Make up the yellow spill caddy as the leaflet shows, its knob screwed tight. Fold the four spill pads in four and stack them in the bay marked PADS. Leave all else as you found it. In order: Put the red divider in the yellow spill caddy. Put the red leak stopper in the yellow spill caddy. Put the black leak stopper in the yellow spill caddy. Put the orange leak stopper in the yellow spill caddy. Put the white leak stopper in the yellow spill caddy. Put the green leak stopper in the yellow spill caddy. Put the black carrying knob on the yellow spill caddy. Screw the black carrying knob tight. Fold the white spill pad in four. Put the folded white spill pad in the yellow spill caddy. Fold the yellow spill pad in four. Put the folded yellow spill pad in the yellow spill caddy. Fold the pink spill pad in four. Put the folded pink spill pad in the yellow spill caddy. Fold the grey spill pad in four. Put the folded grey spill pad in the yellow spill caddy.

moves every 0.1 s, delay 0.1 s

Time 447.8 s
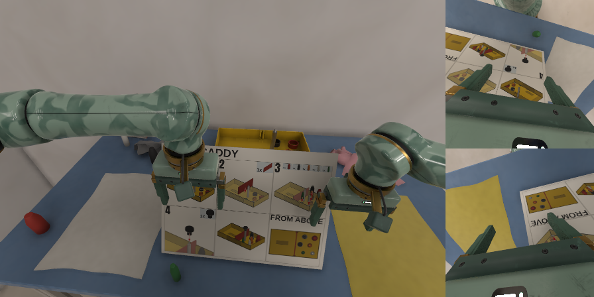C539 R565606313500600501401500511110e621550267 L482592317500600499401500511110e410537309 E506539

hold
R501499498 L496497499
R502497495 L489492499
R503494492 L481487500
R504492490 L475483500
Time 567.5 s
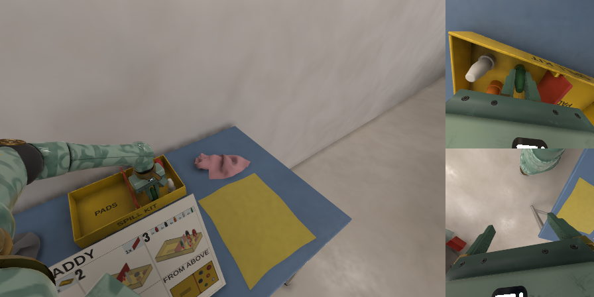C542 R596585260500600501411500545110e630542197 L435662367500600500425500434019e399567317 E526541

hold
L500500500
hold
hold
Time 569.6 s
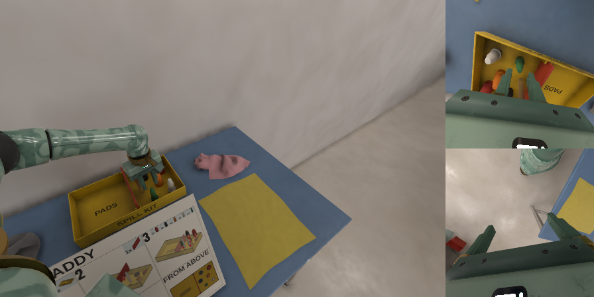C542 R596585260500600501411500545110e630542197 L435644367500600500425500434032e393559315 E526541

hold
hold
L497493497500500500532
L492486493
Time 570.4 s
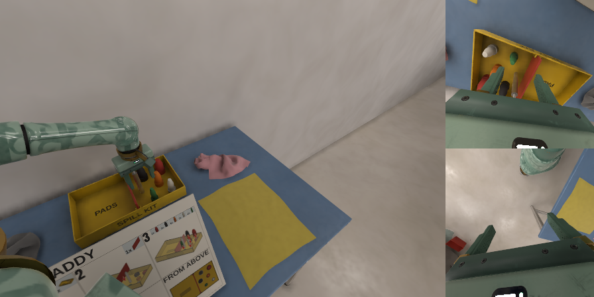C542 R596585260500600501411500545110e630542197 L430635363500600500425500434064e387553310 E526541

L468497474499502500500
L466499473499503500500
L466501473
L467501473500502500500
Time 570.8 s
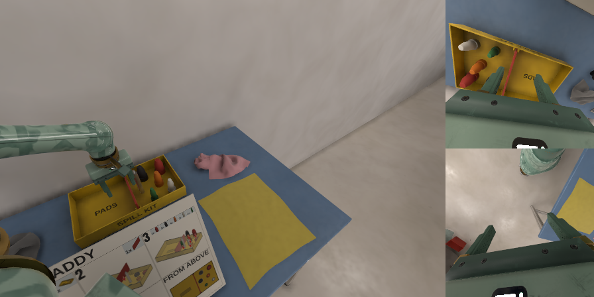C542 R596585260500600501411500545110e630542197 L418633354500600500423500436064e377545300 E526541

L467500473500502500500
L466501473499502500500
L466501473499502500500
L466500473499502500500e492484475
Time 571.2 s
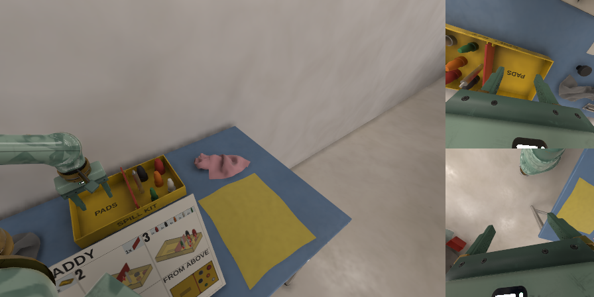C542 R596585260500600501411500545110e630542197 L401634341500600500421500438064e372537289 E526541

L467500472500503500500e493485474
L467501472e495486477
L466501472499502500500e496487478
L466500473499502500500
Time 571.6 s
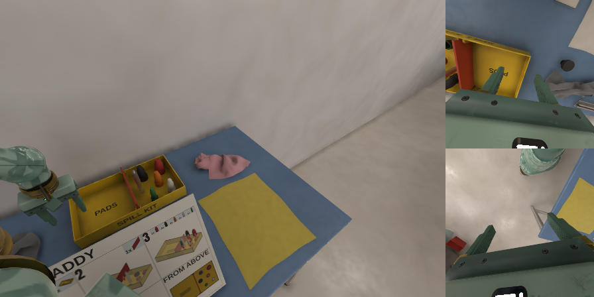C542 R596585260500600501411500545110e630542197 L387634329500600501419500441064e369529278 E526541

L467500473500502500500
L467501473499502500500
L467502473499502500500
L468505473500502500500
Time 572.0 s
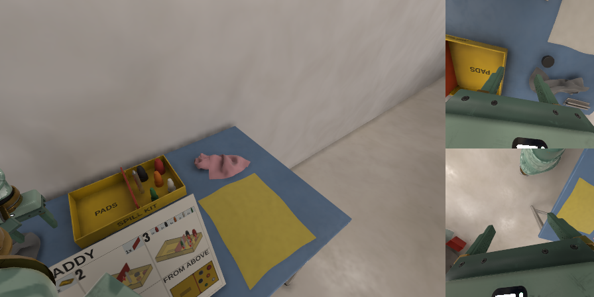C542 R596585260500600501411500545110e630542197 L372635318500600500418500443064e368525270 E526541

L470511474e498504486
L473517476e497510490
L480522481
L487524487
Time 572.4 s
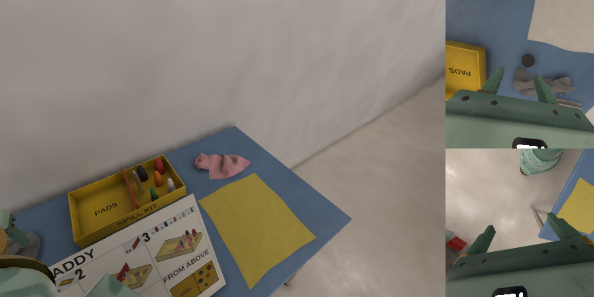C542 R596585260500600501411500545110e630542197 L359640307501600501417501445064e367526264 E526541

L493522494
L497517498
L500509499
hold
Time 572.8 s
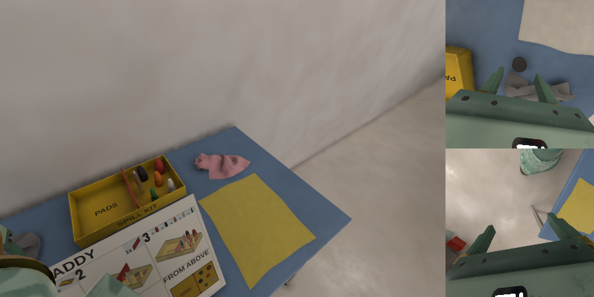C542 R596585260500600501411500545110e630542197 L355650303500600500417500445064e366532267 E526541

hold
hold
L500505500
L500511500499501500500
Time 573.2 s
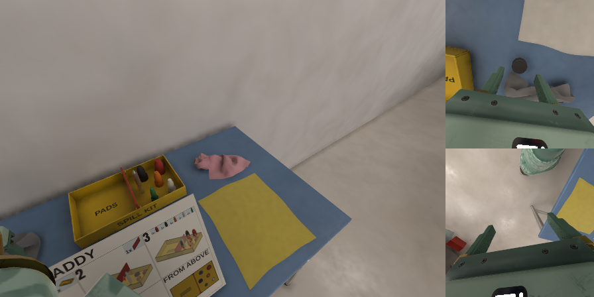C542 R596585260500600501411500545110e630542197 L355650303500600500417500445064e366532268 E526541

L500517501
L500520500500501499500
L501522500
L501521500500501500500e504514521
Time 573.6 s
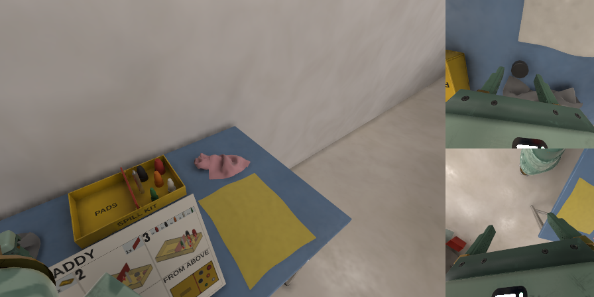C542 R596585260500600501411500545110e630542197 L355657303501600500416500446064e367537273 E526541

L500517500e504511521
L499513500e503509516
L500506500500501500500e502505508
Le501501502
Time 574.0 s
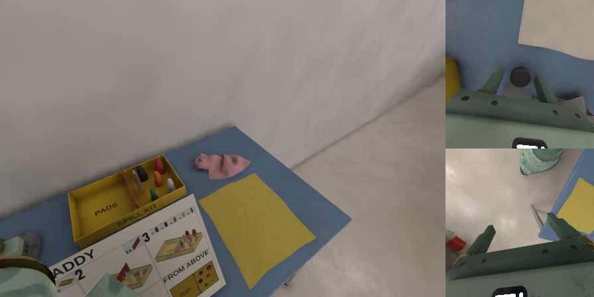C542 R596585260500600501411500545110e630542196 L355665304500600500416500446064e368542280 E526541

L500500499
hold
hold
L500499500500500500460
